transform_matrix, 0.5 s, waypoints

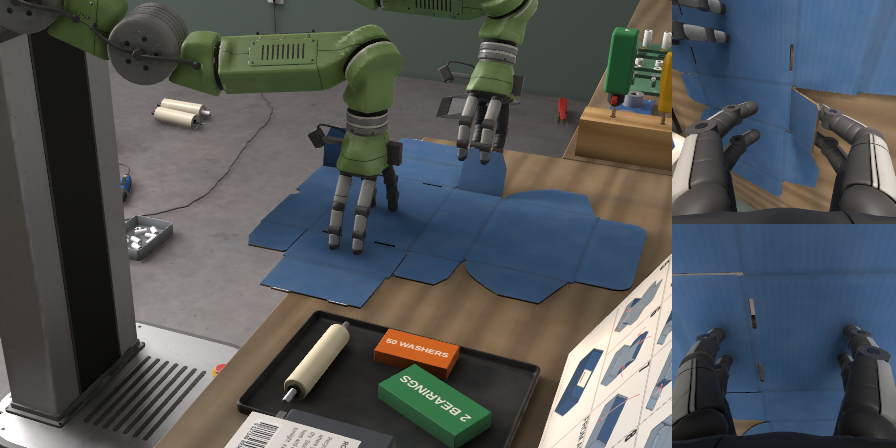R 512 -62 765, 0 0 -100, 2 100 0, 126, tips 18 -74 147, 18 74 147, -18 74 146, -18 -74 147. L 632 144 812, 0 -43 -90, 2 90 -43, 60, tips 18 39 146, 18 -37 147, -18 -37 146, -18 38 146. Base. Camera 933 -1233 1409, -33 82 -46, 93 38 1
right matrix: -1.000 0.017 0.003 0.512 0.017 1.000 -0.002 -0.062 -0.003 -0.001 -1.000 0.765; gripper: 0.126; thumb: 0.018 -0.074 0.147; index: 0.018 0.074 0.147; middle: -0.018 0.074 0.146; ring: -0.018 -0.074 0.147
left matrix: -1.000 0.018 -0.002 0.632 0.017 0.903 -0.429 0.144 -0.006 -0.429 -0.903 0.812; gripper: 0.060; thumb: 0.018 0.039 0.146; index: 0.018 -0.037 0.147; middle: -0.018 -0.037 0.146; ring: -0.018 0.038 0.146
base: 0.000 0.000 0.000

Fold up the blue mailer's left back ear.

right matrix: -1.000 0.023 0.002 0.510 0.023 1.000 -0.012 -0.063 -0.002 -0.012 -1.000 0.755; gripper: 0.117; thumb: 0.018 -0.071 0.148; index: 0.018 0.070 0.148; middle: -0.018 0.072 0.147; ring: -0.018 -0.070 0.148
left matrix: -1.000 0.016 -0.004 0.631 0.017 0.962 -0.274 0.070 0.000 -0.274 -0.962 0.822; gripper: 0.058; thumb: 0.018 0.037 0.147; index: 0.018 -0.038 0.147; ring: -0.018 0.037 0.146
